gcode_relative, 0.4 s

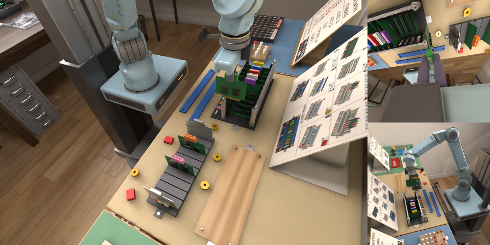R 500 -97 214, 0 0 -100, -1 -100 0, 9. Base. Camera 629 -546 567, -37 53 -76, 88 46 -11

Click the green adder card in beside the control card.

G91 G1 X19.6 Y86.7 Z-2.4 A0.0 B0.0 C0.0 S0.0
